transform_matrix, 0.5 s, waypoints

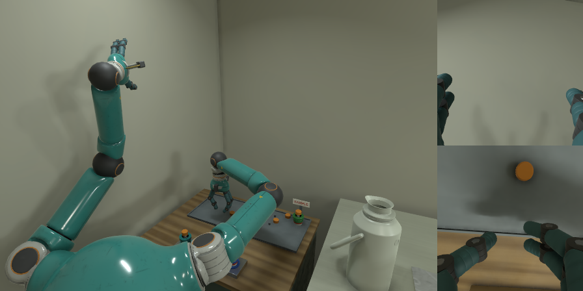R 588 -278 85, -1 1 -100, -45 -90 0, 31, tips 0 -24 146, 12 23 147, -12 23 147. L 461 10 731, 100 2 8, 8 -12 -99, 126, tips 0 75 145, 12 -74 147, -12 -74 147. Base. Camera -484 -263 756, 94 -2 -33, -3 -100 -5
right matrix: 0.895 -0.445 -0.008 0.588 -0.445 -0.895 0.006 -0.278 -0.010 -0.002 -1.000 0.085; gripper: 0.031; thumb: 0.000 -0.024 0.146; index: 0.012 0.023 0.147; middle: -0.012 0.023 0.147
left matrix: 0.007 0.082 0.997 0.461 -0.993 -0.120 0.017 0.010 0.121 -0.989 0.080 0.731; gripper: 0.126; thumb: 0.000 0.075 0.145; index: 0.012 -0.074 0.147; middle: -0.012 -0.074 0.147
base: 0.000 0.000 0.000

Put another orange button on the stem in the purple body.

right matrix: 0.885 -0.466 -0.008 0.644 -0.466 -0.885 0.002 -0.331 -0.008 0.002 -1.000 0.058; index: 0.012 0.024 0.147; middle: -0.012 0.024 0.147
left matrix: 0.007 0.081 0.997 0.461 -0.993 -0.119 0.017 0.009 0.120 -0.990 0.079 0.731
